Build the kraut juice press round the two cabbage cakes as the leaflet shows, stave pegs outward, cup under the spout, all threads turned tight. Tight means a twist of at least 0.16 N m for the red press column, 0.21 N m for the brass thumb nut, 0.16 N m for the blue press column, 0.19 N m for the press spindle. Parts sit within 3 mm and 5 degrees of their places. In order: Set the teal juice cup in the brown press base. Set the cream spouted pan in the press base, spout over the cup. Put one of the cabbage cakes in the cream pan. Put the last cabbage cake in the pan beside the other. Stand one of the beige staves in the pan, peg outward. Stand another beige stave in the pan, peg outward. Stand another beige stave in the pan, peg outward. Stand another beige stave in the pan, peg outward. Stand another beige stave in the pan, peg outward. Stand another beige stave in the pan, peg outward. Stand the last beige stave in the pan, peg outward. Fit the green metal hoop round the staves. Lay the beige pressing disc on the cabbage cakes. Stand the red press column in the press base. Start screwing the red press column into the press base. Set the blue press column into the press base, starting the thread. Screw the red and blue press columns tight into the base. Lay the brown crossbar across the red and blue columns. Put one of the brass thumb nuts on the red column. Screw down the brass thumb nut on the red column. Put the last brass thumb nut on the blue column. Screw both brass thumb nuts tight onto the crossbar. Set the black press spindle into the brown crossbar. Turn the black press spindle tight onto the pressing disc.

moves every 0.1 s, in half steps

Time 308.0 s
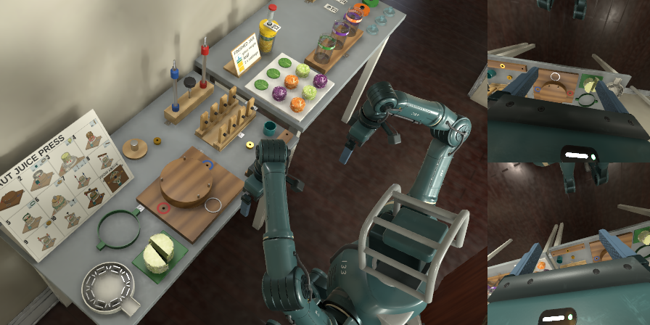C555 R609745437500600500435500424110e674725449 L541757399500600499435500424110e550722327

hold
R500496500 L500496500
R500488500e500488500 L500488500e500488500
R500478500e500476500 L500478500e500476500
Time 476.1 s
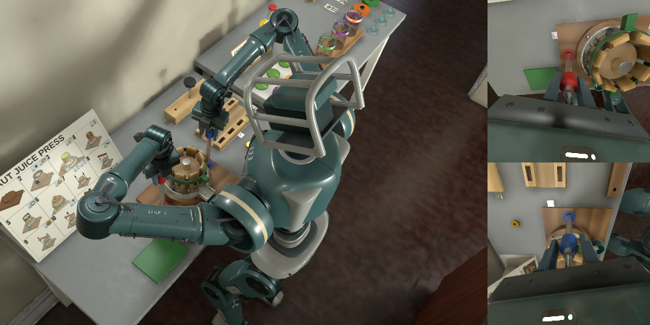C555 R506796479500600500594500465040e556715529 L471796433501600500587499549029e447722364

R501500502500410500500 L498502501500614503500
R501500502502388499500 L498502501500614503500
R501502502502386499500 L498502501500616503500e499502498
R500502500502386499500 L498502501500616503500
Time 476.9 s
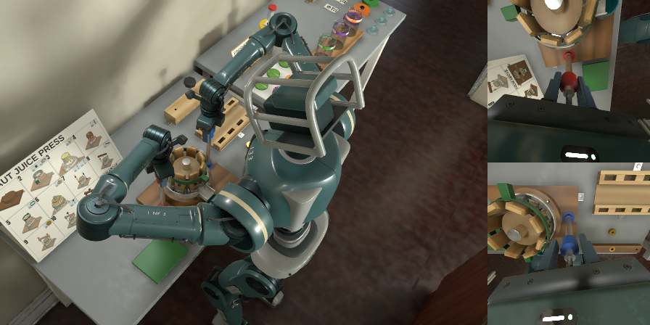C555 R506796479501600500539500592040e556720531 L471796433501600500550499413029e447724363

R500500500500386500500 L500502500501616504500
R500500500500386500500 L500502500501616502500e500502500
R501500502502386499500 L500502500501618502500
R500500500502386499500e501504502 L500500500501618502500
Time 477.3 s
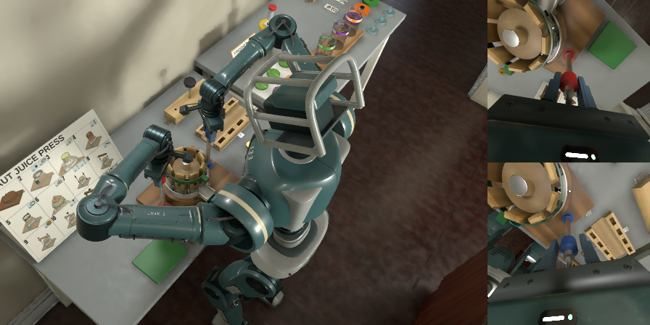C555 R506796479500600501449500586040e557723532 L471797433500600500461500408030e447725363

R500500500499386498500 L502500499501618502500
R500500500499386498500 L502500499500618500500e499502496
R500500500500392500500 L502500499500612500500
R500500500502432499500 L500500500500572500500
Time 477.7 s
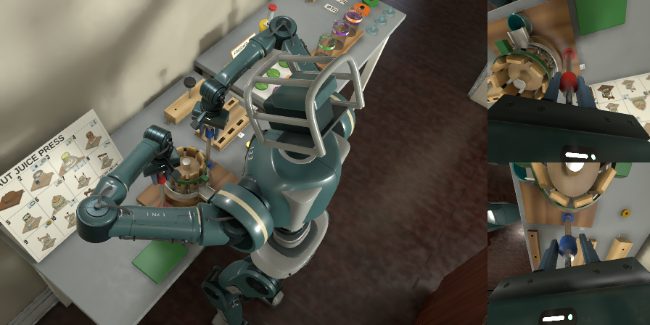C555 R506796479500600500403500525040e557724532 L471797433500600500408500462030e447726363

R500500500502474499500 L500502500500530500500
R499500498500496500500
hold
R500500500500494500500 L499502498500502500517
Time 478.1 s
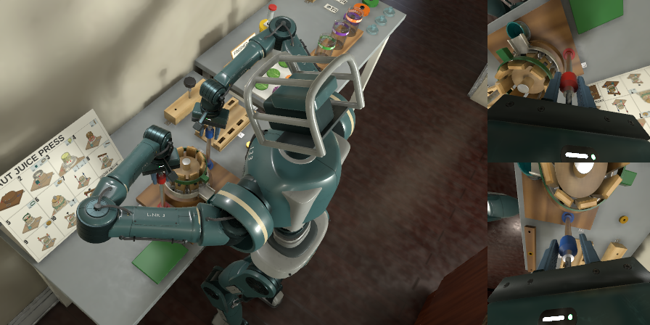C555 R506796479500600501402500520040e557725532 L471797433500600500406500467029e446726363

R500500500500454500500
R500500500499412498500e500504500 L500500500
R500500500500390497500
R500500500502386499500 L500496500
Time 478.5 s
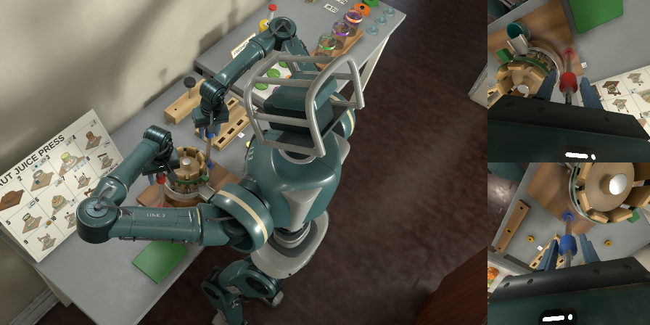C555 R506796479500600500409500458040e557725533 L471797433500600500405500468047e446726363

R500500500500386500500e500506500 L500484500
R500500500500386500500 L500464500
R500500500500386500500 L500430500
R500500500502392499479 L499404496e512456486
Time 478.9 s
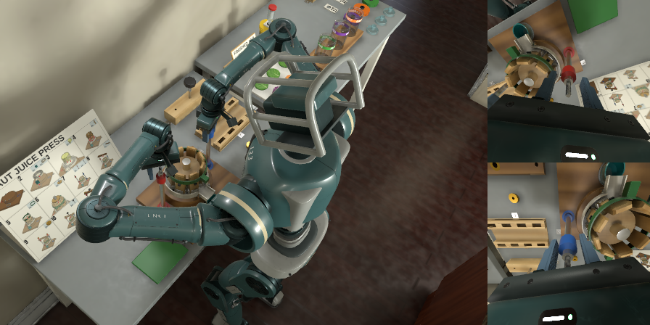C555 R506796479499600500460500408040e557727533 L471789433500600500405500468047e447723362

R501500502502432499500 L495400484500492500500e515456474
R500500500499484498500 L488416464500482500500e517470455
R500500500500544500500 L476452433500468500500e520496423
R500500500500590500500e498490497 L464486407500456500500e527520398
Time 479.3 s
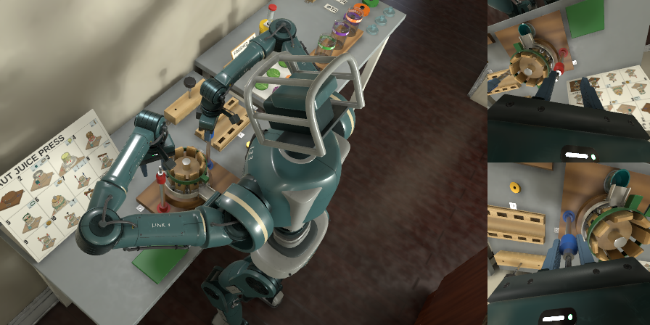C555 R506796479499600500468500405029e557727533 L467771423500600501412500452047e451717351

R500500500500610500500 L459518394499450498500e533542386
R500500497501614502500 L459538394499448498500e542554388
R499500498501614502500 L460552395500448500500e552562395
R499500498500614503500 L460558395498450501500
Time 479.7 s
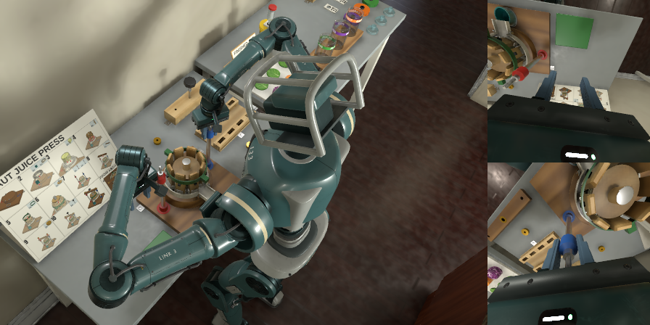C555 R506796479500600500408500460029e557725533 L459779400500600501436501423047e460728327

R499500498500614503500 L460562395498450501500
R499500498500614503500e496492495 L462562397500450500500
R498500497500614503500 L461558400500452500500
R498500497500614503500 L464552407500456500500
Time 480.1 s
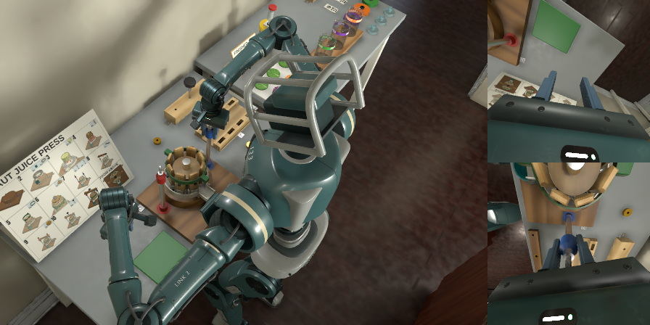C555 R506796479501600500409501541029e557724532 L451792379500600501467501406047e476740310

R496500498500614503500e496492495 L474540430499466498500
R496500498501614504500 L482524456498478501500
R496500498502614503500 L491510482
R496500498502614503500e496488495 L498504494
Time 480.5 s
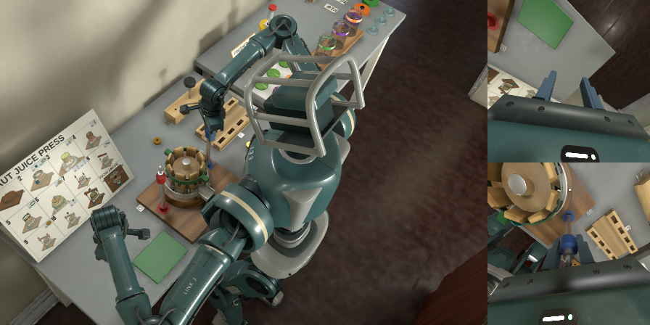C555 R507796479501600500459501591029e557723532 L448797371499600500480500402047e484744304

R496500498502614503500
R494500499502614503500
R494500499502614503500e496488495 L498500501
R496500501502616503500
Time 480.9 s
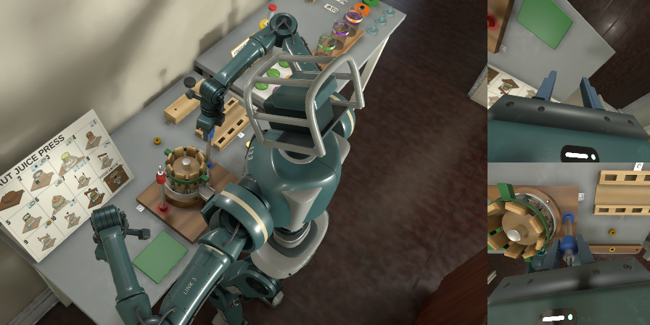C555 R506796479500600499548501588030e557721531 L448797371499600500480500402047e484744304

R499500498501618502500
R500500497500618500500e494488492
R499500498500618500500
R499500498500612500500
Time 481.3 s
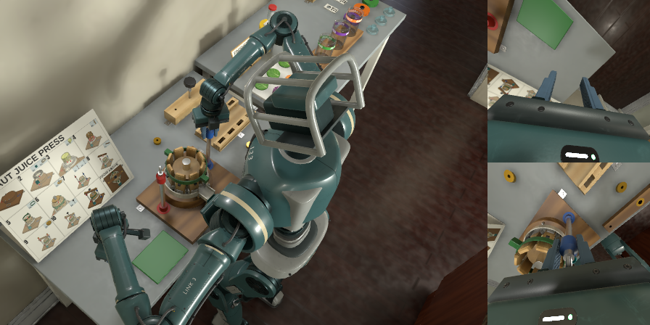C555 R506797479500600500597500524030e557718531 L448797371499600500480500402047e484744304

R498500497500572500500
hold
hold
R497500500
R497500500500506500517
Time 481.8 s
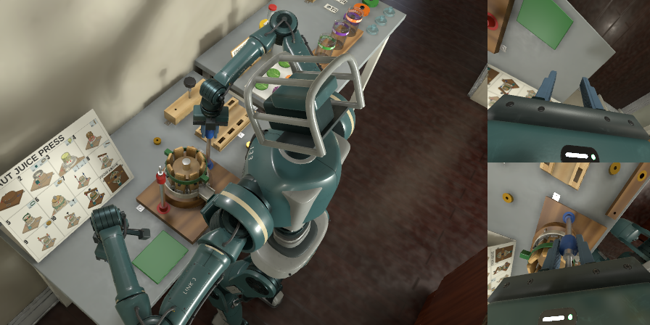C555 R506797479500600500600500504029e556718530 L448797371499600500480500402047e484744304

hold
hold
hold
R500498500500500500500
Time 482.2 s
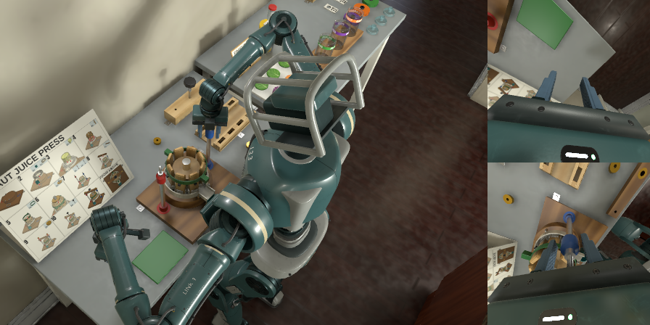C555 R506797479500600500600500502046e556718530 L448797371499600500480500402047e484744304

R500484500
R500462500e510476497
R502428499e519462496
R501402502498498501517e529454496
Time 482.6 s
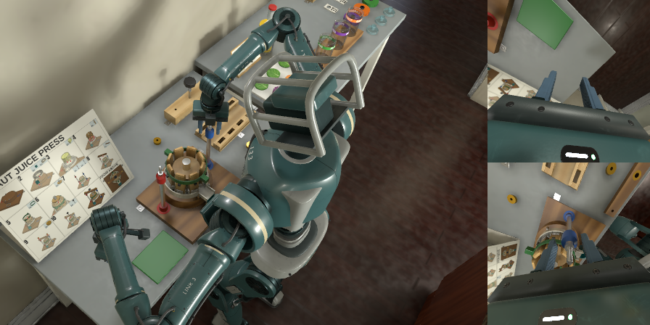C555 R506791479500600500600500502046e558713530 L448797371499600500480500402047e484744304

R506404515500490500500
R511428532500478500500
R521478556500458500500 L500500500
R533528575499438498500
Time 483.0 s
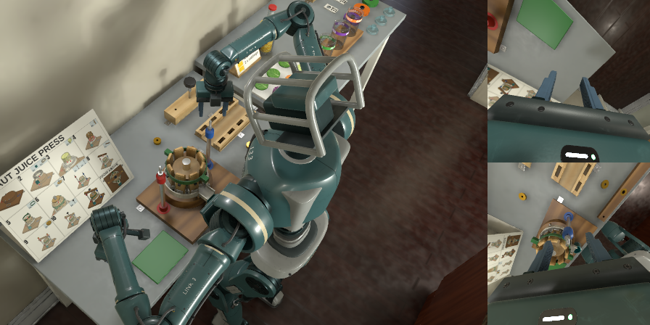C555 R508774486499600500598501519063e568709532 L448797371499600500480500402047e484744304

R548566579500422497500
R558582569502412499500
R571590550502406499500
R578592532502404499500e579552519
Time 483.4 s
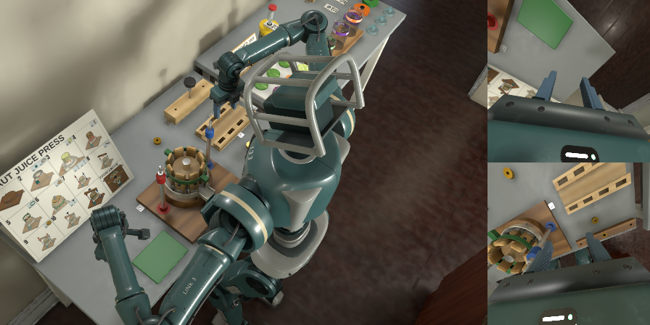C555 R518787499500600499575500566063e583723539 L448797371499600500480500402047e484744304

R585590515502404499500e574544510
R587590501502404499500e568544505
R587588493500404500500e566544499
R587590491499404498500
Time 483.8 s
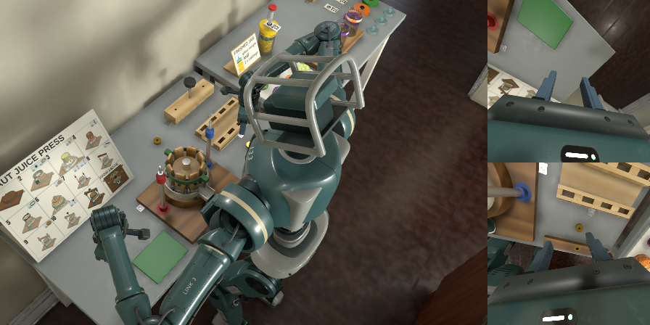C555 R538809501500600500506500600063e599732541 L448797371499600500480500402047e484744304

R587588493500406497500e571554492
R585588497500406497500e577556483
R582584500502410499500e578548478
R577578500502418499500e571536475
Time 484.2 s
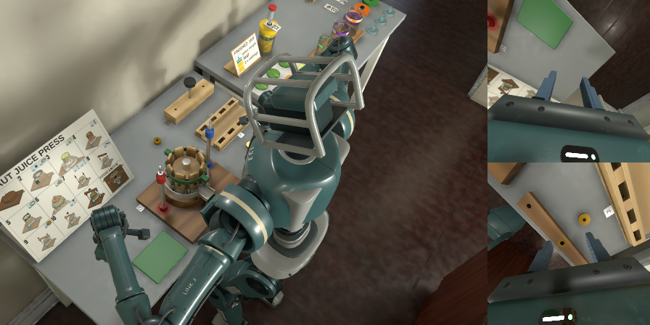C555 R556828500500600500442500581063e614743538 L448797371499600500480500402047e484745304

R562558499500440497500
R539536499499464498500
R516516498500482500500
hold
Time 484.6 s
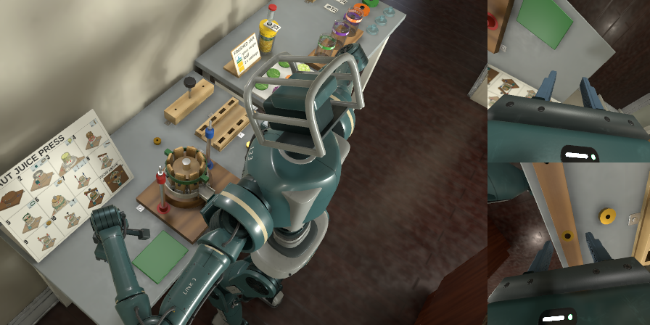C555 R565836500500600500419500559063e622746535 L448797371499600500480500402047e484744304

hold
R500498500
hold
R500502500
R500508500
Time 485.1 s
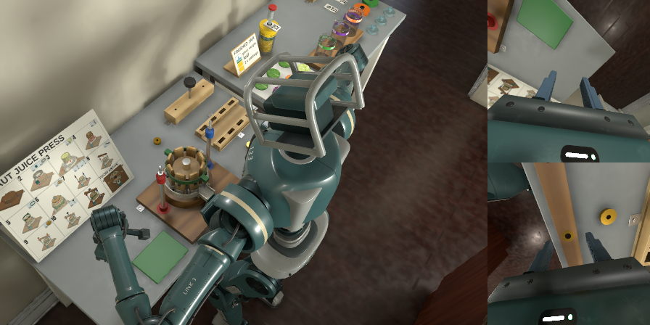C555 R565837499500600501419500559063e621746535 L448797371499600500480500402047e484744304

R502520499
R502530499
R502536499
R500536500500500500468
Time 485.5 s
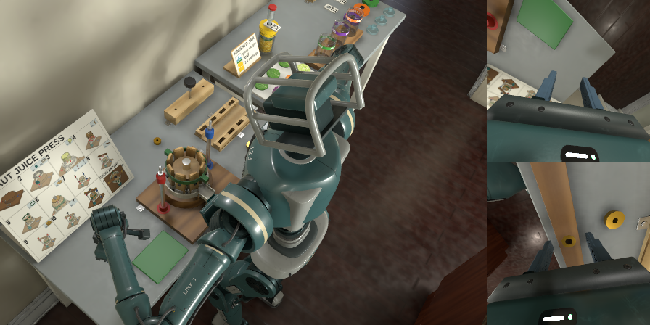C555 R566842499500600500419500559063e618748536 L448797371499600500480500402047e484744304

R500526500
R500514500e499512498
hold
hold
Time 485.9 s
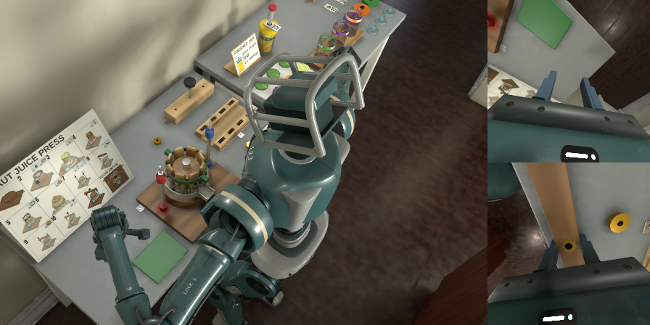C555 R566846499500600500419500559040e617750536 L448797371499600500480500402047e484744304

R500500500
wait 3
R498492501
R494478505
R479456513
R462438523
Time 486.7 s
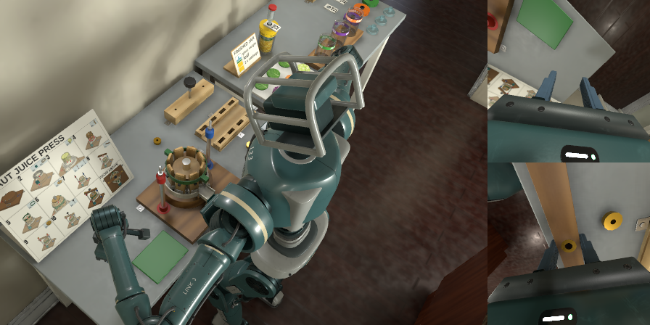C555 R564841500500600500419500559040e618749536 L448797371499600500480500402047e484744304

R444428536
R435426543
R435422543
R442414535498502501500
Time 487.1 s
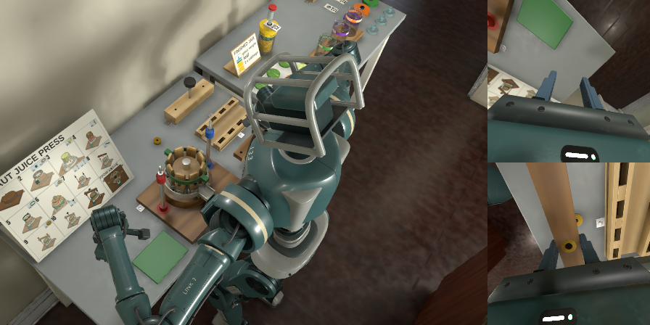C555 R551826509500600501419500559040e616744537 L448797371499600500480500402047e484744304

R457402522
R472392508
R484386499e498466501 Le498500501
R489384495e496466501
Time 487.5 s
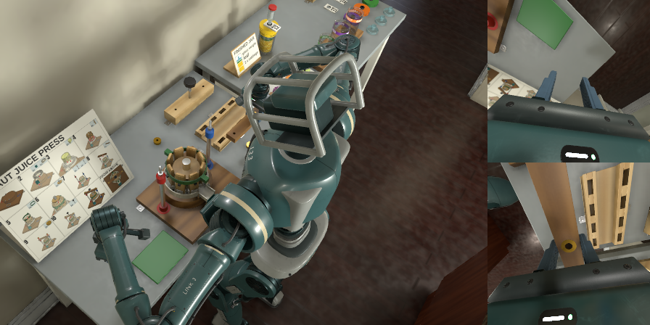C555 R544803512500600500420500559040e615739538 L448797371499600500480500402047e484744304

R490382493e491466502
R490384490e485468503
R484392485e472464506
R474408475e454462509
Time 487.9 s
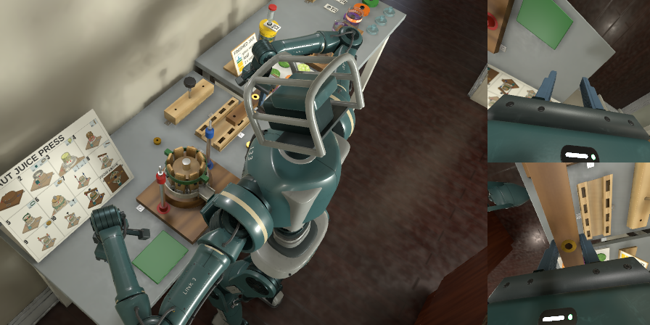C555 R542779510500600501419500559040e611731538 L448797371499600500480500402047e484744304

R452438455e427458512
R436470436e400458509
R423490422e381464503
R419496416e372466492
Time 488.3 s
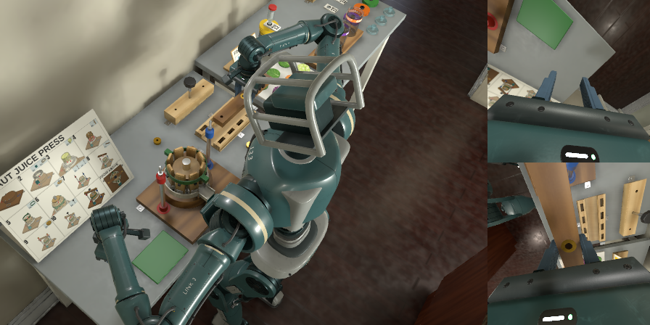C555 R532770499501600501420500559040e591723540 L448797371499600500480500402047e484744304

R416500413e371468480
R416500413500498503500e376472469
R416500413e380478459
R416500413e386484450
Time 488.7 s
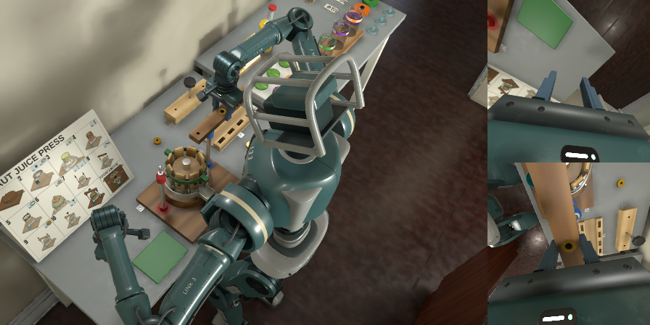C555 R513770479501600501419500559040e564716533 L448797371499600500480500402047e484744304

R419502416e396486442
R422504421
R429504430
R439506441
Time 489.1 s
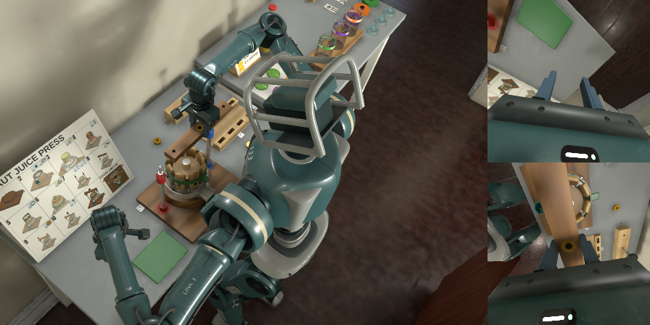C555 R499771463501600501419500559040e543714520 L448797371499600500480500402047e484744304

R454504457
R471504474
R486502488
R495500496498500501500
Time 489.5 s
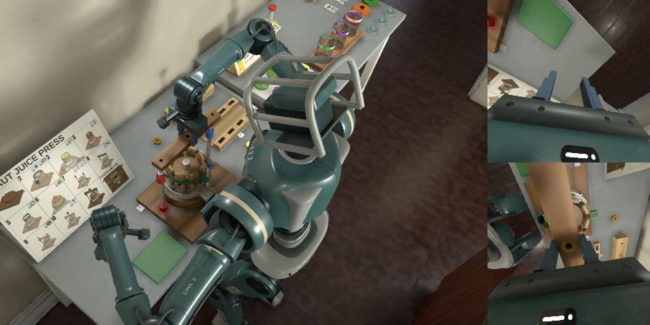C555 R490772455500600501419500559040e536715514 L448797371499600500480500402047e484744304

hold
R501498502
hold
R501500502
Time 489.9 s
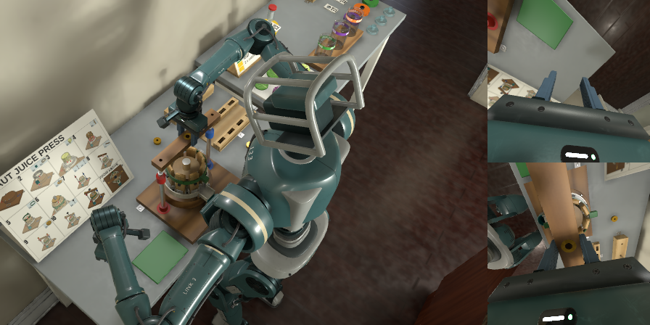C555 R490772455500600500419500559040e537715514 L448797371499600500480500402047e484744304

R498502501
R497508502502500499500
R497512502
R498516504
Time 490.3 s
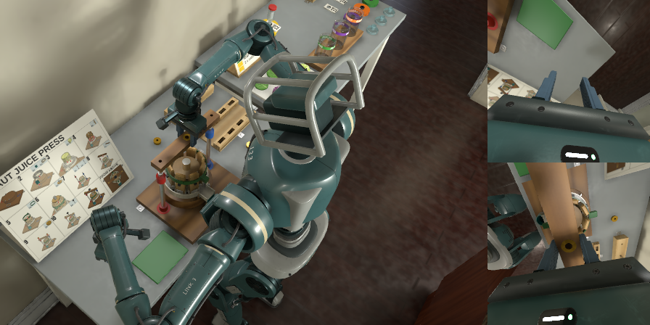C555 R489774455501600501419500559040e536716514 L448797371499600500480500402047e484744304

R498520504
R498526501
R500532500
R500534500
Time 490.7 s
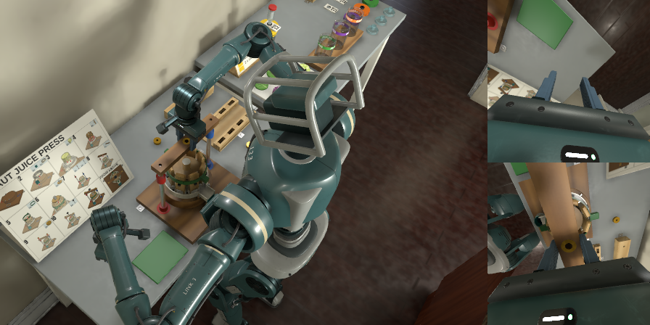C555 R489780456501600501419500559040e535719515 L448797371499600500480500402047e484744304

R500530500
R500520500
R500512500
hold
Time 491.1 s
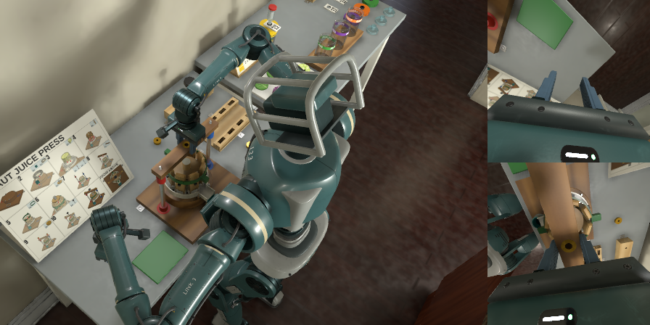C555 R489784456501600501419500559040e535721515 L448797371499600500480500402047e484744304

R500502500500500500500
hold
hold
R500502500500500500516
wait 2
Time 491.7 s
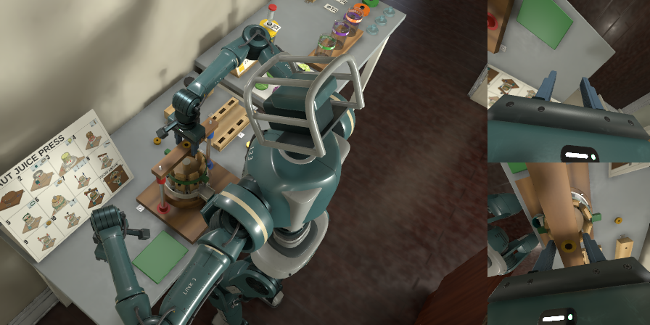C555 R489784456501600501419500559056e535721515 L448797371499600500480500402047e484744304

hold
R500492500
R500478500
R493462510500500500494
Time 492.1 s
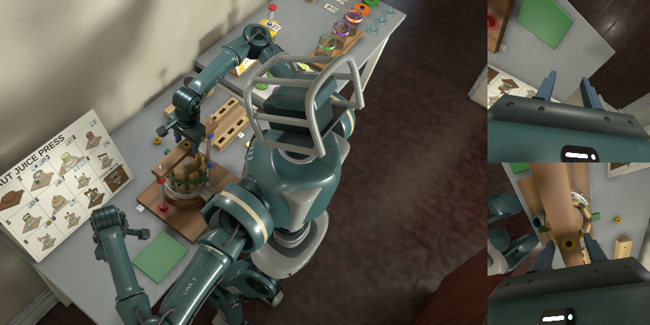C555 R489781456501600501419500559055e535720515 L448797371499600500480500402047e484744304

R483452527500498500500
R469458552500494500500
R454476576499492498500
R447504586499492498500
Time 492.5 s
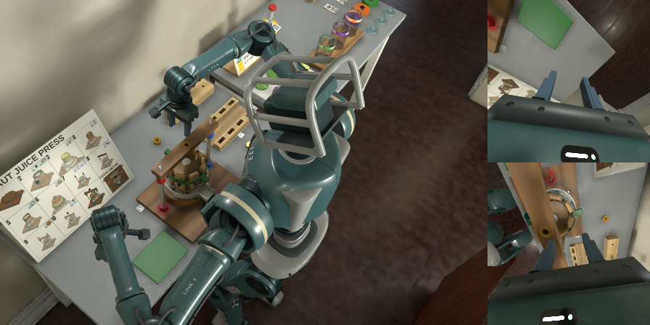C555 R483774466501600501417500556050e537718517 L448797371499600500480500402047e484744304

R448530585500492500500
R454558573501492502500e500532510
R462584560501492502500e496542508
R468600551500494500500e494550505
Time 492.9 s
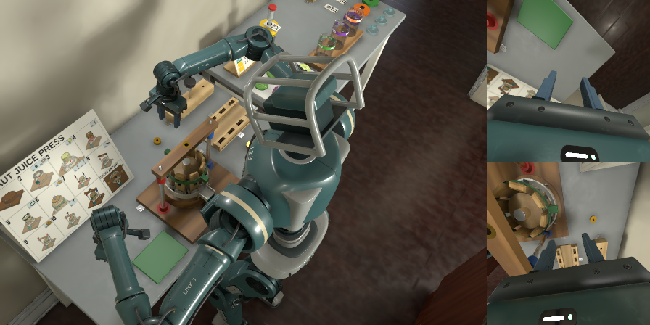C555 R473785481501600501414500551050e537726519 L448797371499600500480500402047e484744304

R469606550500496500500
R468606548501496502500
R470604547501494502500
R471606548500494500500
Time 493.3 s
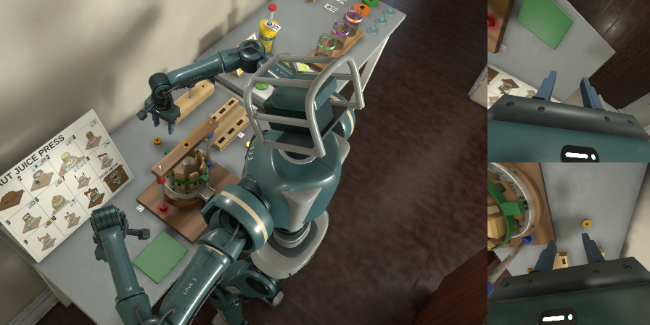C555 R465810493501600501412501547050e535738518 L448797371499600500480500402047e484744304

R471606548498494501500
R471604546
R474596542501496502500
R478580534501496502500
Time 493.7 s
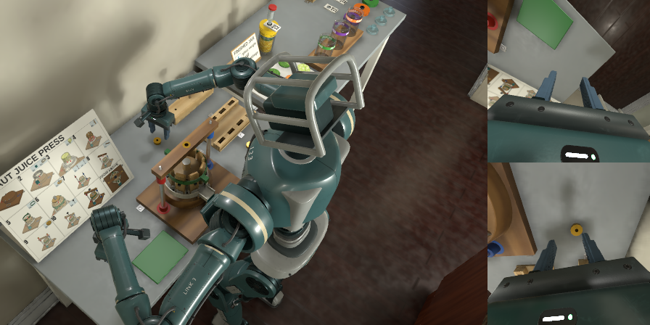C555 R459832502501600500410500544050e531752512 L448797371499600500480500402047e484744304

R485554523
R491530512
R498510504500498500500
R500502500
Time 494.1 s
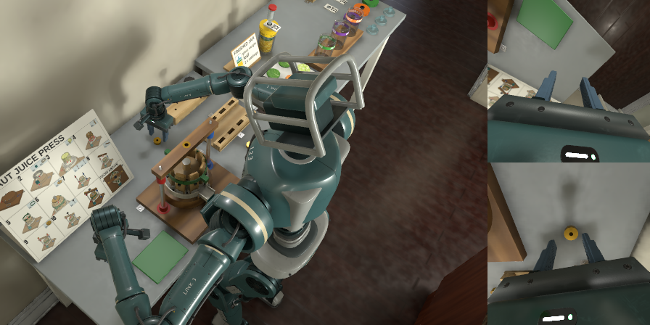C555 R458837505500600500410500543050e529757508 L448797371499600500480500402047e484744304

hold
hold
R497504500
R496508501
R494518499
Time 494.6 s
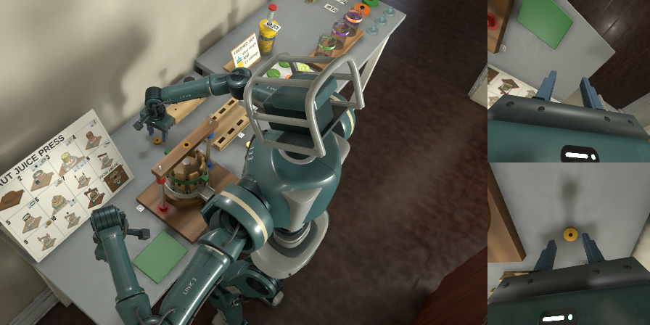C555 R457838505500600500410500543050e528758507 L448797371499600500480500402047e484744304

R494528499
R494534499
R497532500500498500469
R499522498
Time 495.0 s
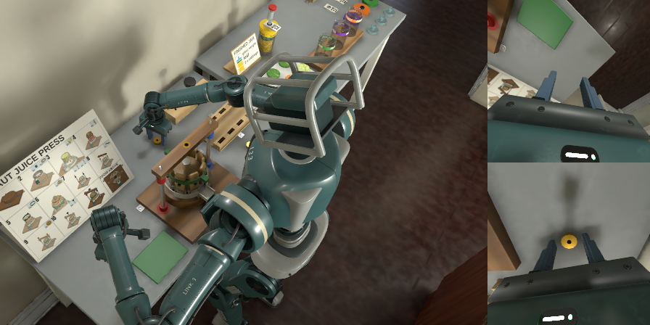C555 R456844505500600500409500542046e526762501 L448797371499600500480500402047e484744304

R500514500
hold
hold
hold
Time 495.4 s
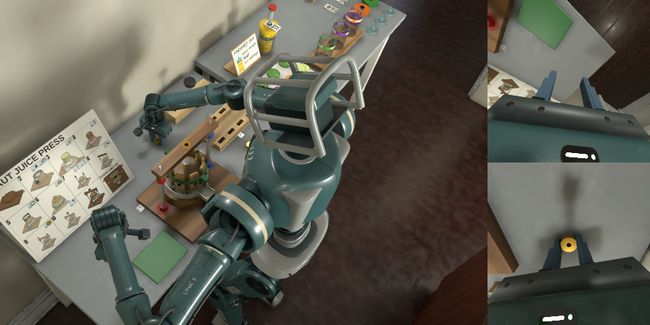C555 R456846505500600500409500542027e526763500 L448797371499600500480500402047e484744304

hold
hold
R500486497
R500466490
R504434475
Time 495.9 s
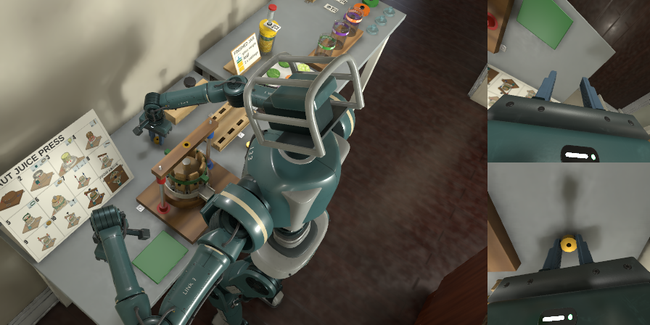C555 R456843504500600500409500542027e527761503 L448797371499600500480500402047e484744304

R508410457500500500500
R512396442
R513394433
R514392431
